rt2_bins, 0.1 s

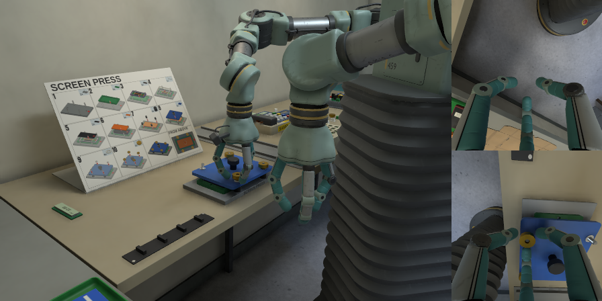R 503 -5 860, 0 0 -100, 23 -97 0, 35, tips 0 -25 146, 22 13 146, -22 12 147. L 452 291 921, 0 0 -100, -96 -29 0, 36, tips 0 26 146, 23 -13 147, -23 -13 147. Base. Camera 675 832 1229, -16 -93 -34, -99 16 0

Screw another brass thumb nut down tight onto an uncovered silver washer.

0 128 128 129 128 128 171 192 128 128 128 128 128 128 128 128 128 128 128 128 128 128 128 189 128 128 128 128 128 128 128 128 128 128 128 128
